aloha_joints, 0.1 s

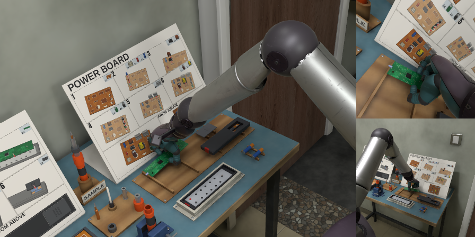R joints -30 52 -4 83 -13 9 22, 628 296 20, 0 0 -100, 94 34 0, 20, tips 16 22 106, 17 70 108, 6 44 69, -10 41 62, -21 40 56. Torso joints 663. Camera -313 596 903, 75 -28 -60, -41 -91 -9
[-0.532, 0.906, -0.078, 1.448, -0.233, 0.151, 0.382, 0.21, 0.016, 0.022, 0.106, 0.017, 0.070, 0.108, 0.006, 0.044, 0.069, -0.010, 0.041, 0.062, -0.021, 0.040, 0.056, 0.663]

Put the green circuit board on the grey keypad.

[-0.525, 0.870, -0.066, 1.451, -0.233, 0.185, 0.372, 0.19, 0.016, 0.023, 0.106, 0.017, 0.068, 0.107, 0.006, 0.044, 0.069, -0.010, 0.041, 0.062, -0.021, 0.039, 0.056, 0.663]
